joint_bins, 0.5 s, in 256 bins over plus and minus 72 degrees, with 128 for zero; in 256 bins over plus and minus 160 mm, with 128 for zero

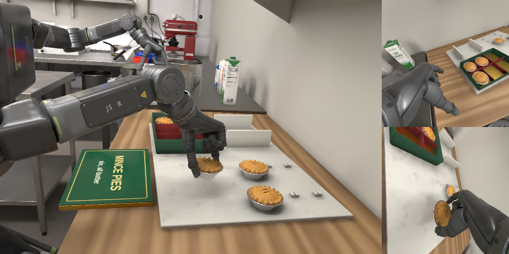R joints 42 61 -34 100 64 -62 -22, 527 -366 82, 23 -26 -94, 75 66 0, 45, tips 15 6 124, 14 88 125, 6 44 69, -10 41 60, -21 40 55. L joints 66 69 -50 105 90 -65 32, 485 274 201, -7 -42 -91, -99 16 0, 72, tips 16 12 123, 16 -106 124, 6 -44 75, -10 -40 66, -22 -39 60. Torso joints 315. Base. Camera 333 -933 375, 24 91 -33, 97 -24 7

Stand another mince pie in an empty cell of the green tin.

143 103 117 131 106 111 148 79 128 128 128 128 128 128 128 128 128 128 128 128 128 128 128 128 128 128 128 128 128 128 190 128 128 128 128 128 128 128 128 128 128 128 128 128 128 128 128 128 128 128
